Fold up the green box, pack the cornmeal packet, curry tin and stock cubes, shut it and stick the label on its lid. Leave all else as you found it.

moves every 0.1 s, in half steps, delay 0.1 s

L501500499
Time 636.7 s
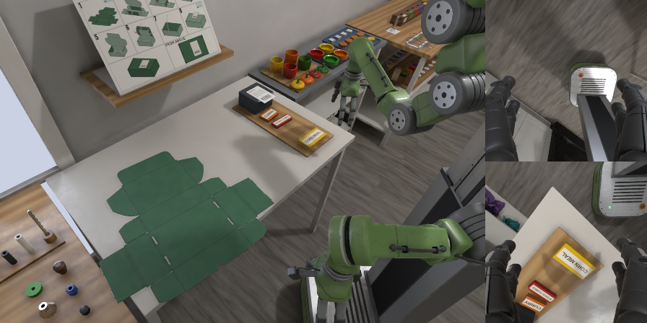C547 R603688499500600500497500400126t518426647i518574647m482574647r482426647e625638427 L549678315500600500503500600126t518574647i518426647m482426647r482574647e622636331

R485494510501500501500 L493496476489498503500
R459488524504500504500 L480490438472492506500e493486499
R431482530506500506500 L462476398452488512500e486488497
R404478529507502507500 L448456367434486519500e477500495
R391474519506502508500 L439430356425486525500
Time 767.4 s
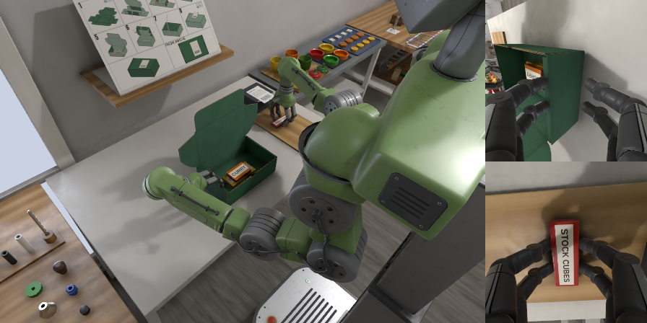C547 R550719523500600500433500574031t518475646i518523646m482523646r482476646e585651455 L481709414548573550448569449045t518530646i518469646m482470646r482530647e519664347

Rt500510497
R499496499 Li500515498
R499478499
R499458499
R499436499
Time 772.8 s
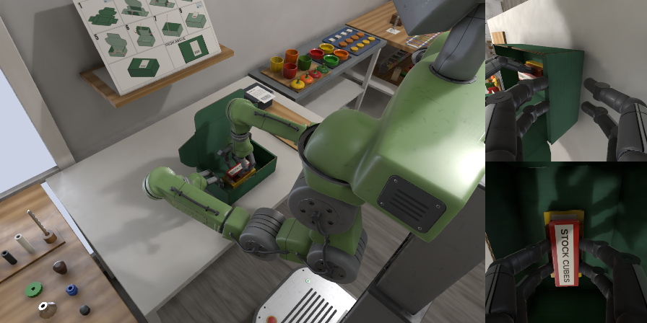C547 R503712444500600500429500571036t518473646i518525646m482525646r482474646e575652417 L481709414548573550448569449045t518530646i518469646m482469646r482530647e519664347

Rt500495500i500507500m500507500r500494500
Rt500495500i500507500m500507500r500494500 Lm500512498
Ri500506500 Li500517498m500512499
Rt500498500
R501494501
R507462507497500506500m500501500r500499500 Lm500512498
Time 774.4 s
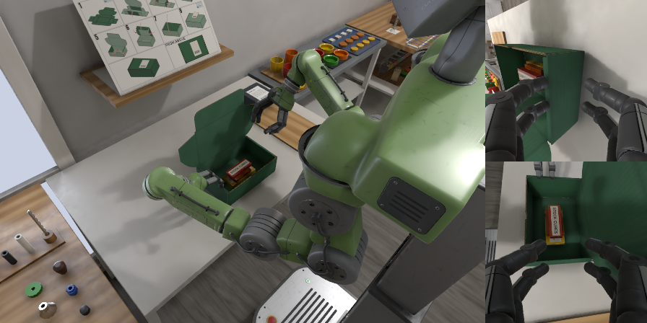C547 R525679467445577468435484574049t518468646i518532646m482533646r482467646e599651425 L481709414548572550448569449045t518530646i518470647m482470647r482530647e519664347

R485444569481484545500
R465446564482484544500 Li500516497m500511498
R455450554486484540500
R448464527493486533500
R445480499497490525500 Lm500511498
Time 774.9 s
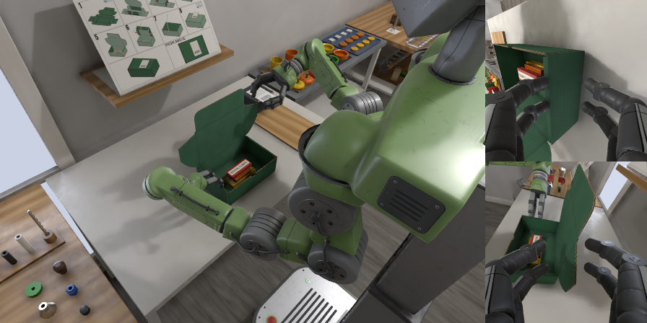C547 R519662486426539446434469568049t518468646i518532646m482533646r482467646e593644449 L481709414548573550448569449044t518530646i518470646m482470646r482530647e519664346

R442496471500496517500
R443504452506500511500
R449510447510500510500 Lm500510498
R459510454514500514500
R474508469523502522500
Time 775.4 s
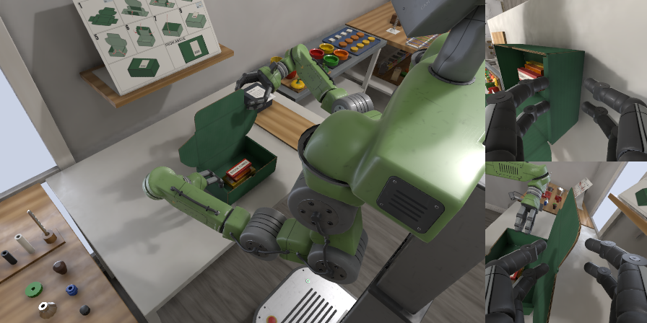C547 R505661476423531444436456564049t518468646i518532646m482533646r482467646e589650443 L481709414548572550448569449045t518530646i518470646m482470646r482530647e519664347

R493508482531502531500
R506508489536500535500
R510508490537500536500 Li500515497
R510508487537500536500 Li500515498
R513510484536498538500 Lm500510499
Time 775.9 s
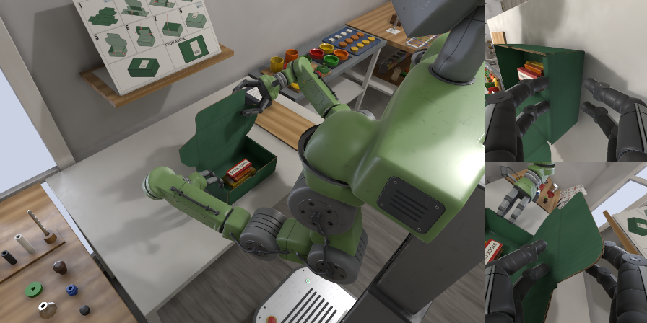C547 R503663473415523452453426548049t518468646i518533646m482533646r482467646e594658436 L481709414548573550448569449045t518530646i518470646m482470646r482530647e519664347

R514512483536498538500
R513516484539500538500i500498500
R511522486540500539500i500496500r500500501
R511530489540500539500i500495500
R508536491539498538500i500494499
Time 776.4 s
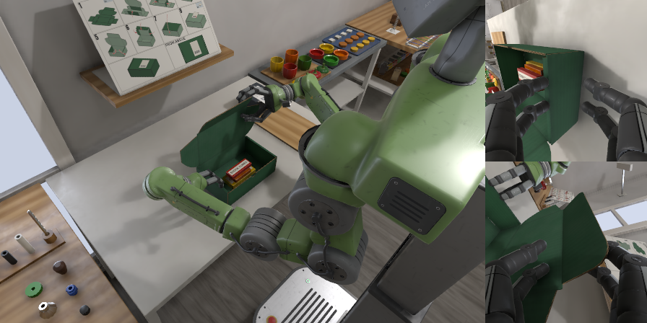C547 R508666468409506458487402513054t518468646i518537647m482533646r482470646e600669426 L481709414548573550449569449045t518530646i518469646m482469646r482530647e519664347

R503540494539498538500i500492499r500496501
R500544497540500539500i500490499r500494501
R497544500538500535500i500490499r500492502
R496530501524500521500i500489498r500489502
Ri500489498r500488502
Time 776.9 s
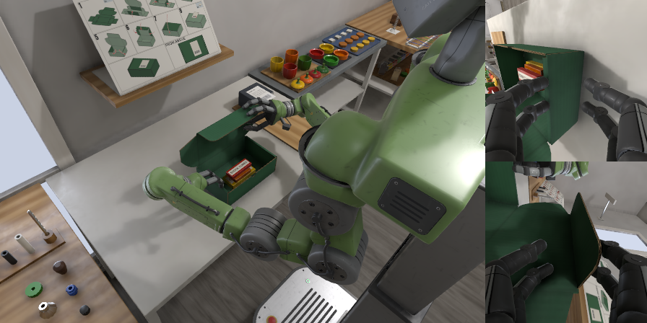C547 R509675467410490457520404480053t518468646i518537647m482533646r482473646e600675426 L481709414547573550449569449045t518530646i518469646m482469646r482530647e519664347

Rr500488501
Ri500491498r500488501
Rr500488501
hold
Ri500492499
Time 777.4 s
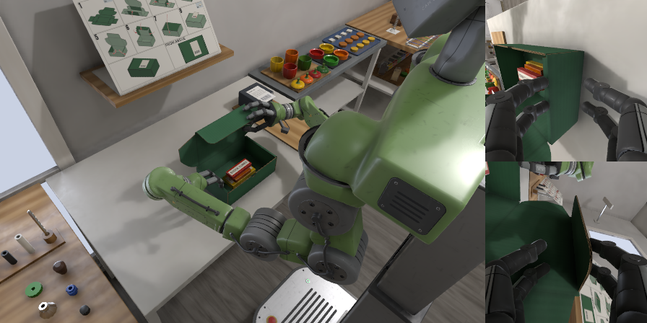C547 R509675467410489458522405478049t518468646i518533646m482533646r482468647e600675426 L481709414548573550449569449045t518530646i518469646m482469646r482530647e519664347

Rr500490501
R510504513497500497500i500493499
R540496536487498487500
R563488556477498480500i500494499r500495500 Lm500511499
R566484562470498476500r500501499
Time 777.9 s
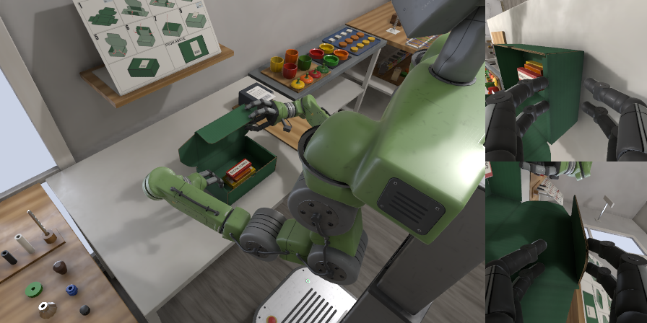C547 R514674472410492458516403484048t518468646i518531647m482533646r482459648e602674429 L481709414548573550449569449045t518530646i518469647m482469647r482530647e519664347

R554480559464498473500r500507499
R540474556457498472500i500503500r500508499
R532472553453498471500i500506501
R529474551454500469500
R524478549456500471500
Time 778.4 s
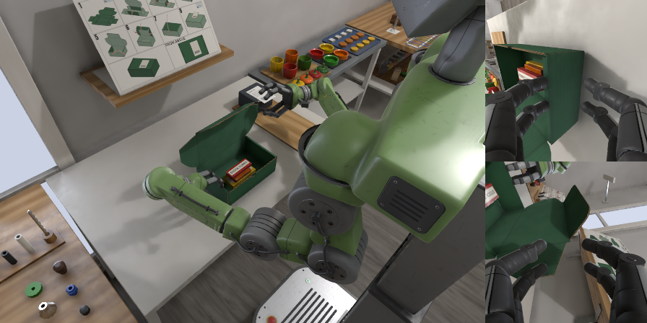C547 R527669487409499458491403522047t518468646i518531646m482533646r482466646e603667440 L481709414548573550448569449045t518530646i518469647m482469647r482530647e519664347

R513490544454502469500
R503504537454504469500i500501500
R490516530456506468500
R482526524457506469500
R476530521457508469500 Li500516497m500512498
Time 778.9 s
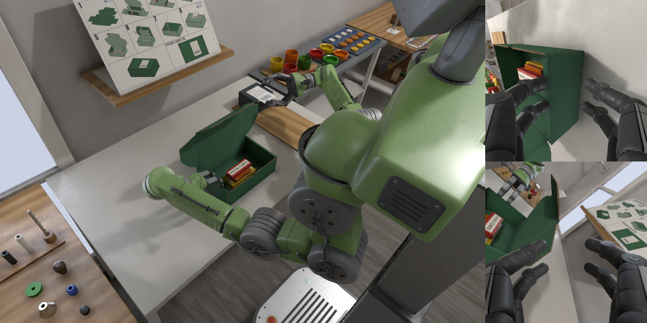C547 R529669498409507459469424557049t518468646i518533647m482533646r482467646e602661448 L481709414548573550448569449045t518530646i518469647m482469647r482530647e519664347

R475532523457508466500
R475532523457508466500
R476532521459508468500 Li500516498
R476532521459508468500
R476530521459508468500
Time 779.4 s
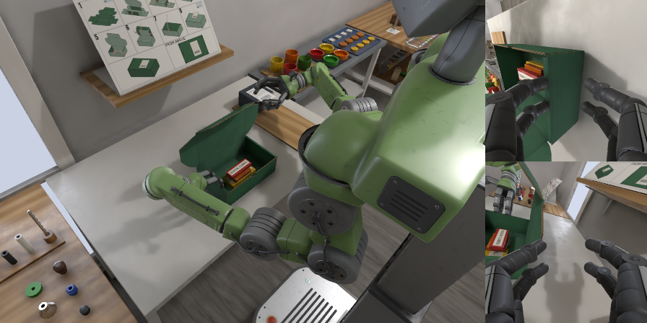C547 R523678504410517460456465583049t518468646i518533647m482533646r482467646e598656455 L481709414548573550448569449045t518530646i518470646m482470646r482530647e519664346

R472530517460508469500e479486530 Lm500511498e506504500
R467528502464506473500
R459520479473502482500
R460514458482498487500
R477510444489492494500
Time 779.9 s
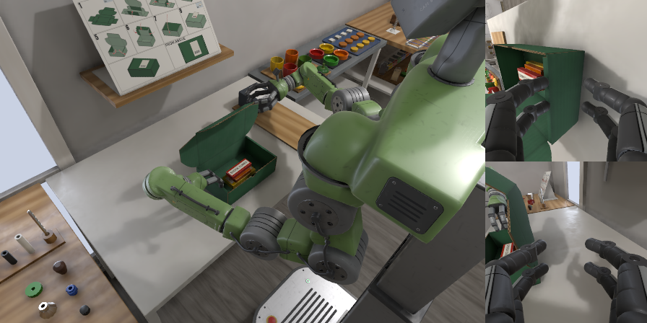C547 R514686504414525455456509589049t518468646i518533647m482533646r482467646e591652461 L481709414548573550448569449045t518530646i518470646m482470646r482530647e519664346

R501508436493486499500
R526508433496480501500 Lm500510499
R532510428497474503500
R516512421500470506500 Li500515498
R492506419504470510500r500496501 Lm500509499
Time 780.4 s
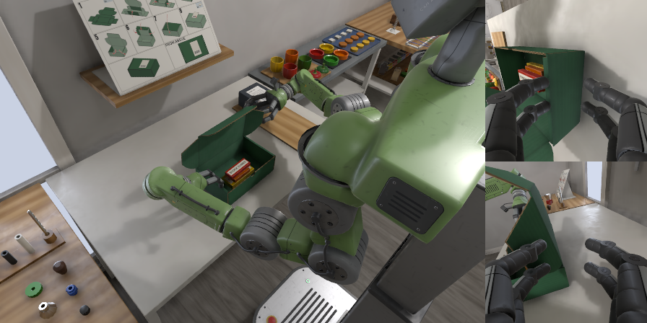C547 R517688487423523440442513580049t518468646i518533647m482533646r482470646e592654454 L481709414548573550448569449044t518530646i518470646m482470646r482530647e519664346

R465492430516478518500t500498501r500497501
R456484448520486522500r500499500 Lm500509500
R471488472513494513500t500495501 Lm500508500
R490496493504498504500t500497501r500501500 Li500515498
hold
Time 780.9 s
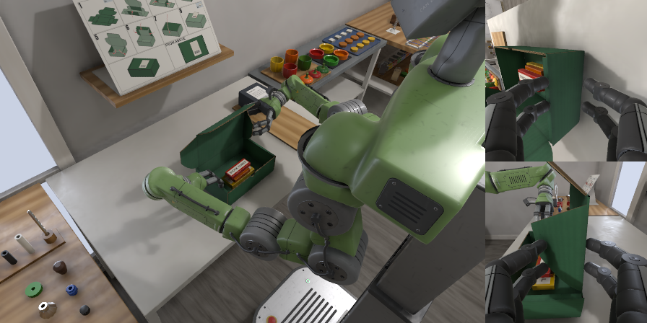C547 R511686473430521432430497571050t518467646i518533647m482533646r482466647e589656449 L481709414548573550448569449045t518530646i518470647m482470647r482530647e519664346

hold
hold
hold
R491500497t500505500i500496500m500496500r500505500 Li500515497
R483500494501500501500t500506499i500495500m500495500
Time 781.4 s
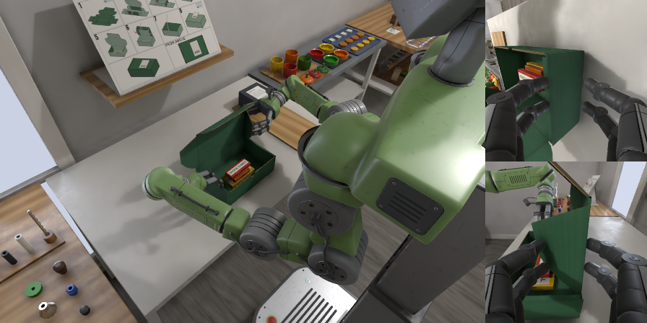C547 R511687473430521431429496571050t518466647i518532647m482532646r482468647e588656449 L481709414548573550448569449045t518530646i518469647m482470647r482530647e519664346

R480500495503500503500t500506499i500495500r500505500
R480500495503502503500t500506499i500501500m500495500r500506500 Lm500508499
R480500495503502503500t500505500m500495500r500505500
R482500493504500501500t500499500m500495500r500505500
R482500496504500501500t500498500m500495500r500506500
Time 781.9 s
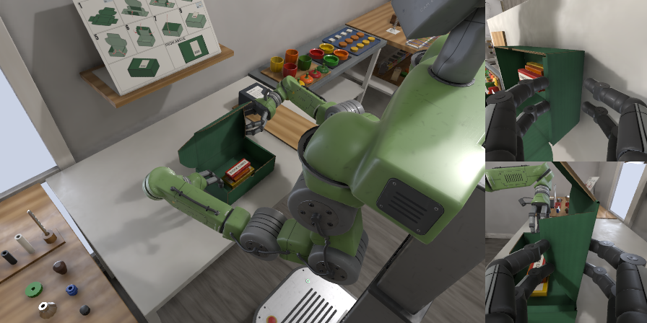C547 R506686472429520432430493571043t518472647i518531647m482526646r482476647e587657449 L481709414547573550448569449045t518530646i518470646m482470646r482530647e519664346

R482500496503500503500m500495500r500501500 Li500514498
R480500495503500503500m500495500
R482500496503502503500m500495500 Lm500507499
R489500497m500495500
Rm500495500
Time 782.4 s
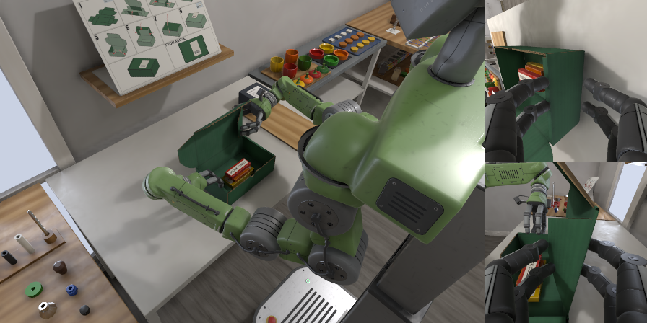C547 R502687471429521433430490571046t518470647i518532647m482519646r482477647e585657449 L481709414548573550448569449045t518530646i518470646m482470646r482530647e519664346

R497500497500500500500m500495500 Li500514498m500507500
Rm500495500
Rt500501500i500498500m500498500r500502500
Rt500512497i500483496m500485494r500517495
Rt500521494i500470490m500474486r500529488 Li500514498
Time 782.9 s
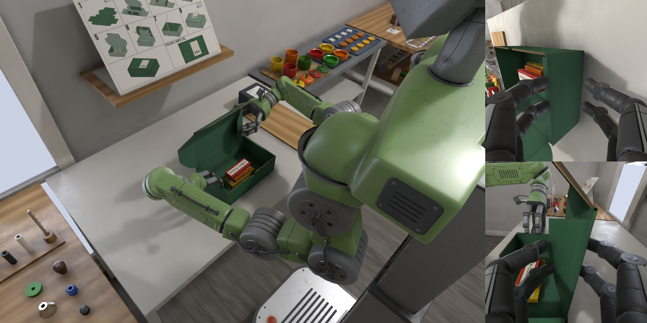C547 R501687471429521433430490571038t518473646i518527646m482513646r482478646e585657449 L481709414548573550448569449045t518530646i518469646m482469646r482530647e519664346

Rt500523491i500467486m500468480r500535482
Rt500514494i500479491m500474484r500526486
Rt500512496i500483493m500470483r500529485
Ri500484493
hold
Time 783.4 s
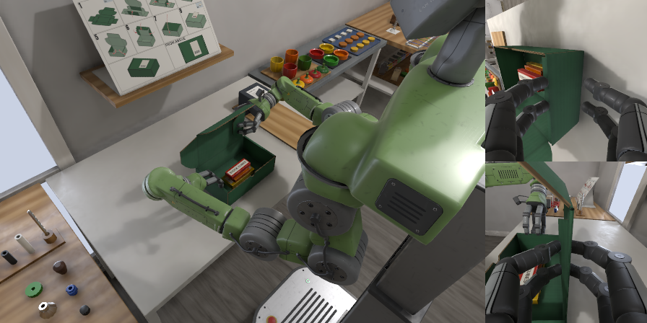C547 R501687471429521433430490571004t518488642i518508641m482506644r482488644e585657449 L481709414548573550448569449045t518530646i518469647m482469647r482530647e519664346

Ri500484492m500470481r500530484
Rt500512494i500483491
hold
R503500500t500508496i500489494m500479488r500520490
R510500504t500502499i500497499m500495498r500505498 Li500515497
R514500508t500499500i500501500m500501500r500499500
R517500511t500499500i500501500m500501500r500499500
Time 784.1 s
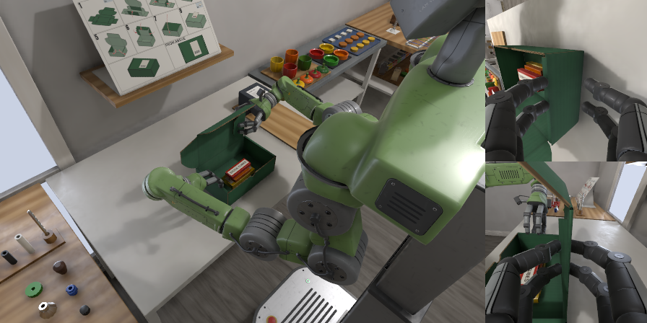C547 R502686471429521433430490571006t518488643i518510642m482508646r482487645e585657449 L481709414548572550449569449046t518530646i518469646m482469647r482530647e519664346

R523500514t500498500i500501499m500501499r500498499 Lm500509499
R531498520501502501500t500498500i500501500m500501499r500498500
R543498531503504503500t500492501i500508501m500508499r500491500 L506512497
R561500543506508503500t500483503i500517503m500521500r500486502 L501488496494500500500
R573500549513508504500t500483503i500520504m500523500r500487502 L494466494493494496500
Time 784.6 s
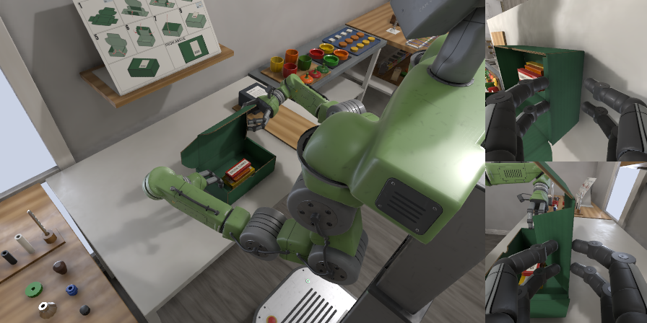C547 R513686479426521436433487573027t518477645i518519644m482519645r482478645e590657450 L481708414548573549449569448040t518530646i518474646m482472646r482530647e519663347

R574500539523500505500t500492502i500512503m500513501 L477454492490480485500i500510498
R571502519533490507500t500500501i500504501m500503500r500496500 L465454488490466473500i500495501m500496500
R562504497544480507500t500502500i500499500r500498500 L456458485490458465500i500489502m500493500
R555506481554470508500 L449462483487452459500i500488502m500493501
R551510474558466507500m500499501 L446464483487450459500
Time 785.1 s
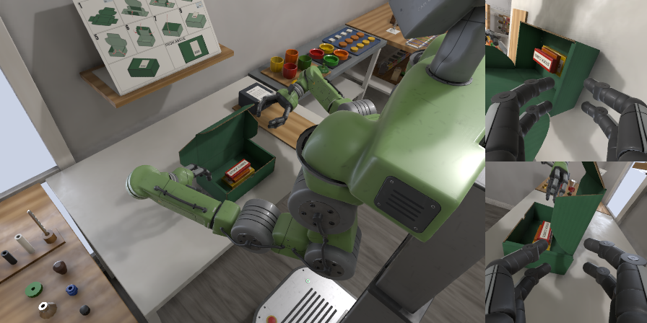C547 R530688484430535438429463560045t518470647i518531647m482531646r482470646e597656450 L472697412550566556482571432039t518530646i518475646m482472646r482530647e514656346

R542512471559464508500 L449466486487450459500
R531516469558462512500e501500482 L452468492488452458500e470492493
R517522463555460515500e501504462 L455474500488458458500e467496499
R500528460552458518500e498514459 L456482513491464458500
R487534459550456521500e497508480 L458488523491468458500e456498510
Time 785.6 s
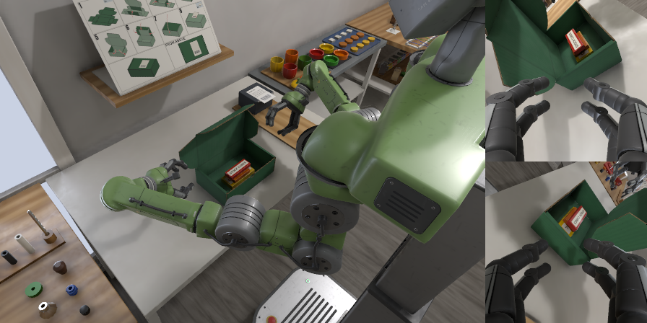C547 R538694475446563444425434499045t518470647i518530647m482530647r482470647e599658438 L457688411547553571544556430044t518530646i518470646m482470647r482530647e502650346

R481536459548454522500 L459494530491472458500
R483536461547458521500 L462496536494474458500
R486534466538466518500 L464496537494476458500
R490532476527474513500 L465496536494476458500
R496532487513486507500 L464496537494474458500
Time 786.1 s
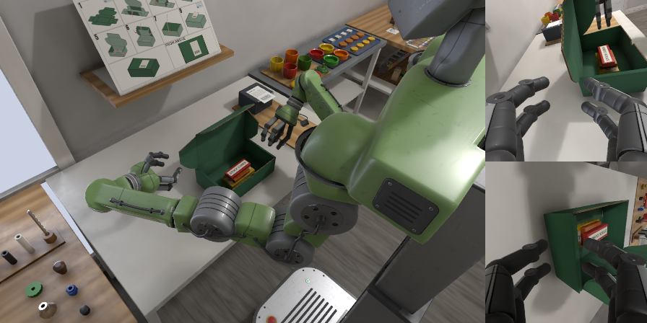C547 R533704466452574452446433450045t518470647i518530647m482530647r482470647e599666428 L446687421548538579577525441044t518530646i518470646m482470647r482530647e489647350

R500530497 L464496537494474458500
R503528500501500501500 L465496538495476459500
R503524500 L469498534495478465500
R503520497 L485498519497488480500
R501516496m500496499 L496500504
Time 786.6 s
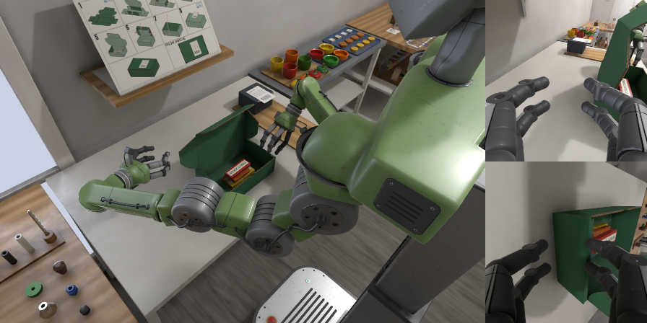C547 R533709466451574453448432447049t518470647i518535646m482535647r482470647e599669427 L438685430543527586590494457044t518530646i518470646m482470647r482530647e481646353

Ri500494500m500494499 L500502500500498500500
Ri500492500m500492499
Rm500491499
Ri500490500m500490499 L509500506e506510503
Rm500490499 L533506527497502494500e523528511
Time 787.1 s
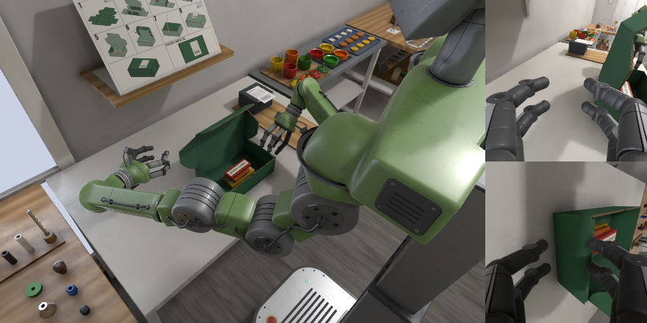C547 R533709466451573452449432448049t518470647i518535646m482535647r482470647e599669428 L438686430543526587590493458044t518530646i518470646m482470647r482530647e481647354

Ri500489501m500489499 L554510536497506489500
Ri500489501m500489499 L561508518499512490500
Ri500488500m500488498 L559506488501516493500
Ri500487500m500488498 L562508468501520496500
Rm500487498 L566508464503524497500
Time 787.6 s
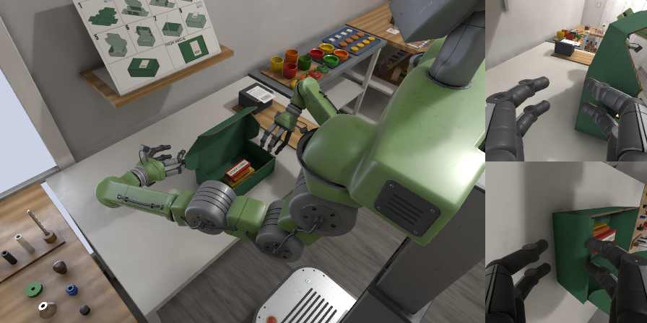C547 R533709466451573452449431448049t518470647i518534647m482533647r482470647e599670428 L454688431554524581584487448044t518530646i518470646m482470647r482528646e489651354

Ri500486499 L573510482506530500500r500503500
Ri500485499m500495500 L575506509510530504500
Ri500484498m500505501 L565492536517522514500r500504500
Ri500483498m500507501 L553484546520514520500t500504502r500503501
Rm500506501 L536492532513506513500t499509503r500504501
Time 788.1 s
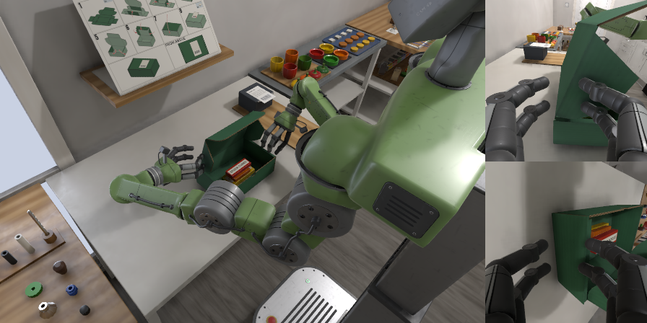C547 R533709466451573452449431448046t518470647i518532646m482525646r482470647e599669429 L470687433569521570571500430039t519525645i518470646m482470647r482531646e494652357

Ri500485499m500507501 L516498515506500506500t500509503r500500501
Rm500503500 Lt500505501r500499500
Ri500481497m500503500
Ri500480497
Ri500479497 Lt500501500
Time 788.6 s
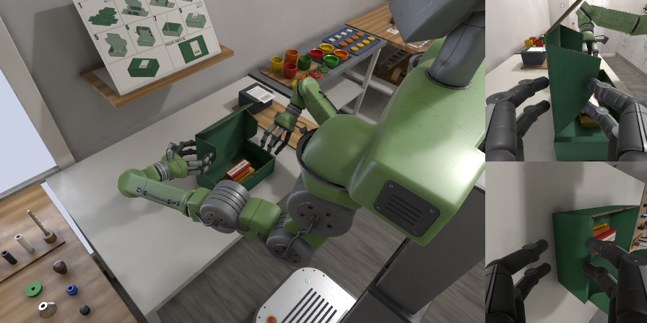C547 R533709466451573452449432448049t518470647i518535647m482529646r482470647e599670428 L472687435568521570571504430047t518533647i518470646m482470647r482531647e496653358

Rm500503501 Lm500501500r500499500
Ri500478496m500504501 L503498506t500495500i500504501m500506500r500494500
L504498513501500501500t500494500
Ri500477496e501504493 L504500518503500503500t500494500i500505500m500506500r500494500e501514507
Ri500476495 L504500518503500503500t500500499i500506500m500506500r500494500e504516507
Ri500475495m500505501 L504500518503500503500i500506500m500506500r500494500
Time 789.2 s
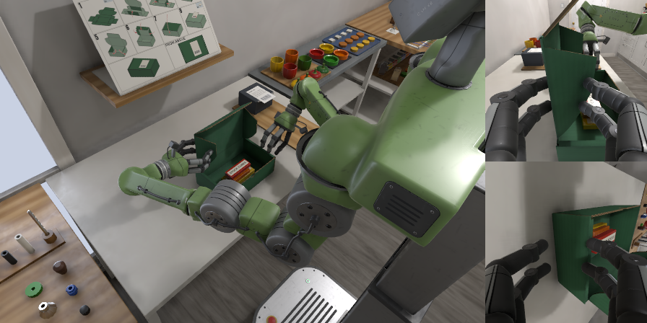C547 R533709466451573452448432448049t518470647i518535647m482529646r482470647e599670428 L473687438568520570571506430038t518528647i518474647m482476647r482525647e496655359

L504500518i500506500m500506500r500499500
Ri500474494 L504500518503498503500i500506500m500506500
Rm500506501 L504498518503498503500i500506500m500506500
Ri500473493 L504500518503500503500i500506500m500506500
Rm500507501 L504500518503500503500i500506500m500506500
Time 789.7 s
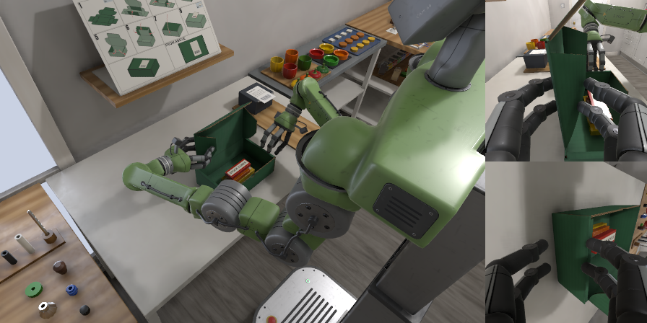C547 R533709466451573452448432449048t518470647i518534647m482529646r482470647e599670428 L474687442568521571571509430031t518530646i518483647m482485647r482524647e496656361

Ri500472493m500507502 L503500514i500506500m500506500
Rm500508502 Li500506500m500506500
Ri500471493 Li500506500m500506500
Rm500509502 Lt500499500i500503499m500503499r500497499
Ri500470492 Lt500489497i500516492m500514492r500483494
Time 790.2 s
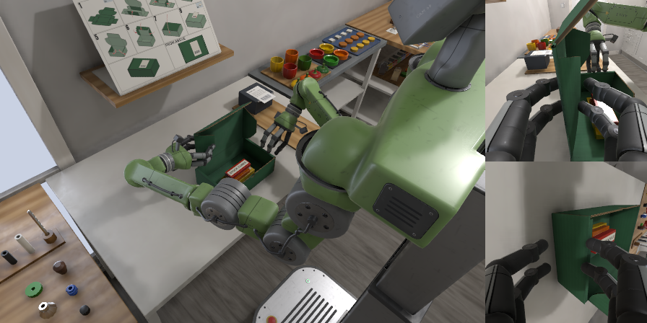C547 R533709466451573452448431449048t518470647i518534647m482528646r482470647e599670428 L474687445568521571571510430024t518530646i518490648m482493647r482525647e496656362

Rm500510502 Lt500480494i500527484m500525484r500470488
Ri500469491 Lt500477492i500531479m500529480r500465483
Ri500468491m500510502 Lt500485494i500525483m500524483
Rm500511502 L500498500501500501500m500524483
Ri500467491
Ri500467490
Ri500466490m500512502
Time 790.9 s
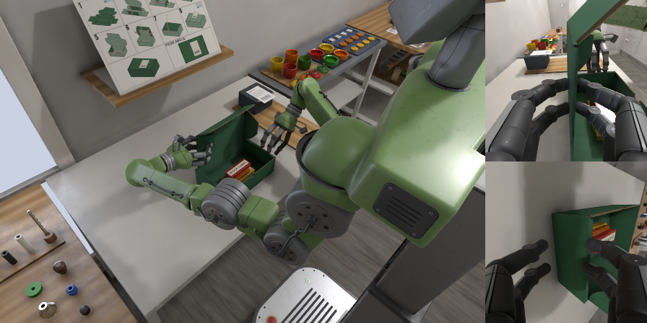C547 R533709466451573452448431449048t518470647i518534647m482529646r482470647e599670428 L475687445568521571570510430004t518519644i518498643m482500643r482519645e496656362

hold
Ri500465489m500513502
hold
Ri500464489
Ri500464488m500514502
Ri500463488
R499514499m500515502 L496498501 B498500500
R494514503i500462487 L490498507 B495500500
R489514509 L487498513 B492500500
R487514513i500461487m500516502 L486498514 B489500500
R486514514i500461486 L485500516 B488500500
R486514511 L485500516 B488500500
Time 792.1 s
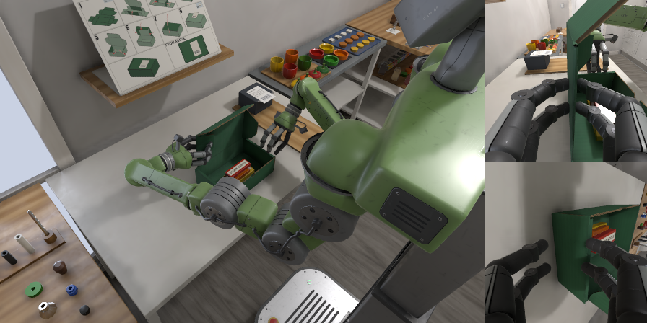C547 R533709466451573452448431449048t518470647i518533647m482529646r482470647e600669429 L475687445568520571570510430004t518519644i518498643m482500643r482519645e495654361

R490516507m500517502 L487498513 B490500500
R496516504 L492498509 B494500500
hold
R501516496m500518501 L499500501
Ri500461485
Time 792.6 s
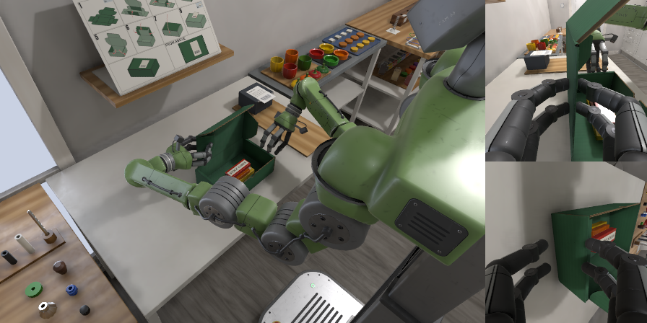C547 R533709466451573452448431449047t518470647i518533647m482529647r482470647e600669429 L475687445568521571570510430004t518519644i518498643m482500643r482519645e495653361

hold
Rm500518501
Rm500519501
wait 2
R504508499500500500500 L497500492500500500500t500493498i500513493m500513493r500483494
R507516496m500519502 L493500482500498500500t500501500i500501500m500501500r500499500e504510487
Ri500486495m500498500 L490500476i500499500m500499500r500501500e506516483
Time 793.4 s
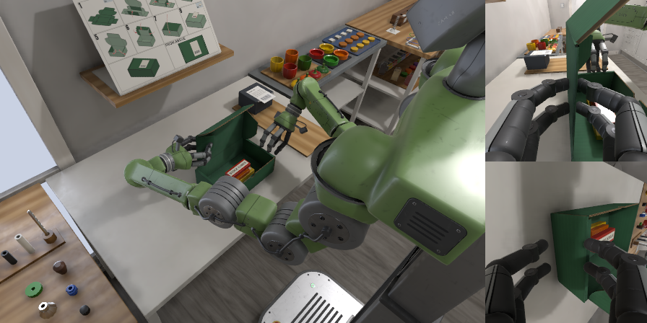C547 R533709466450572452448431450032t518470647i518518643m482540647r482470647e601668429 L474687444568521571570510430005t518519644i518498643m482500643r482519645e495653361

R503500497i500522509m500487499 L490500470501498501500t500501500i500499500m500499500r500501500
Ri500530512m500482499 L481498456501496501500t500501499i500498499m500499499r500501499
Ri500525508m500483498 L468498444501492504500t500502500i500498499m500498499r500502500
Rm500482498 L457496432501492507500t500511501i500485500m500485500r500509500
R503504497i500506501m500481497 L451486430500492508500t500520502i500470501m500469501r500515501
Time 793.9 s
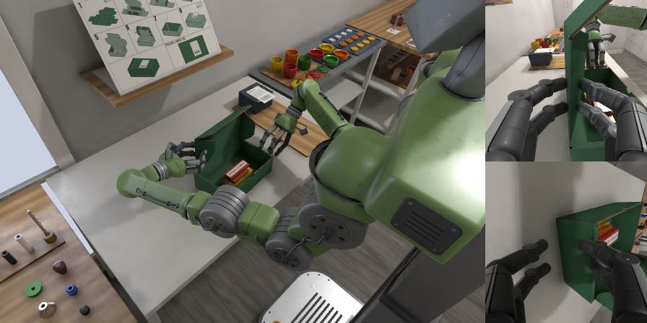C547 R533711466450572452449431449041t518470647i518526646m482541647r482470647e601670428 L467687433563522575574512434014t518523644i518493644m482495644r482523646e495655352

Rm500480497 L459464445496494510500t500523502i500466501m500464502r500519501
Rm500479497 L474440469489496509500t500516501i500475501r500516500
Rm500478497 L490416493483500509500t500507501m500486501r500509500
R506508500m500476496 L501400510477504509500t500500501r500502500
Ri500502500m500475496 L507398524476506507500t500497500
